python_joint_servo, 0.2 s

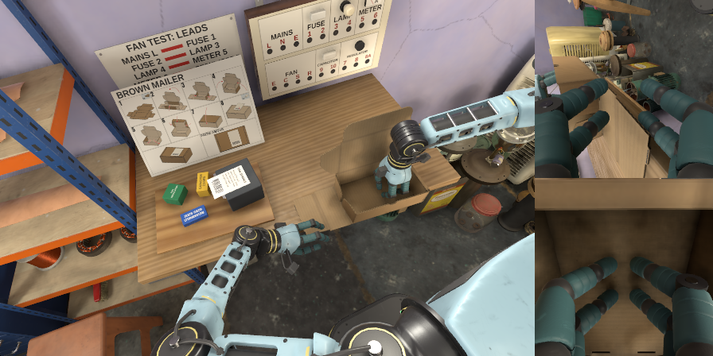R joints 81 39 -101 107 -103 76 79, 420 -117 798, 0 0 -100, -99 14 0, 11, tips 19 -14 131, 19 13 131, -19 13 131, -19 -14 131. L joints 58 65 -95 98 -34 51 73, 378 141 793, -13 -87 -48, 7 48 -88, 29, tips 19 23 131, 19 -23 131, -19 -23 131, -19 23 131. Torso joints 652. Base. Camera 110 311 1559, 56 -13 -82, -40 -91 -12
right.servo_j([1.410, 0.676, -1.771, 1.876, -1.789, 1.325, 1.376])
right.gripper.move(0.011)
right.move_thumb(0.019, -0.014, 0.131)
right.move_index(0.019, 0.013, 0.131)
right.move_middle(-0.019, 0.013, 0.131)
right.move_ring(-0.019, -0.014, 0.131)
left.servo_j([1.014, 1.133, -1.652, 1.708, -0.597, 0.885, 1.271])
left.gripper.move(0.029)
left.move_thumb(0.019, 0.023, 0.131)
left.move_index(0.019, -0.023, 0.131)
left.move_middle(-0.019, -0.023, 0.131)
left.move_ring(-0.019, 0.023, 0.131)
torso.move(0.652)
base.move(0.000, 0.000, 0.000)

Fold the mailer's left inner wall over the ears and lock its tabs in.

right.servo_j([1.398, 0.670, -1.780, 1.861, -1.797, 1.313, 1.376])
right.gripper.move(0.016)
right.move_thumb(0.018, -0.015, 0.132)
right.move_index(0.019, 0.016, 0.133)
right.move_middle(-0.019, 0.015, 0.132)
right.move_ring(-0.019, -0.017, 0.133)
left.servo_j([1.222, 1.171, -1.706, 1.885, -0.838, 0.842, 1.627])
left.move_thumb(0.019, 0.022, 0.131)
left.move_index(0.019, -0.022, 0.131)
left.move_middle(-0.019, -0.024, 0.131)
torso.move(0.651)
